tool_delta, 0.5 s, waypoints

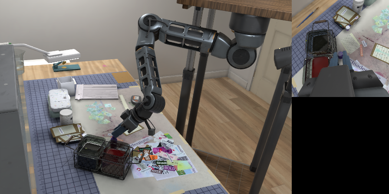R -66 732 1016, -62 77 15, 22 0 98, 17. Camera 850, 4 48 88, 100 -8 0

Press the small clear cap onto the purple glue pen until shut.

R497500506500499500483
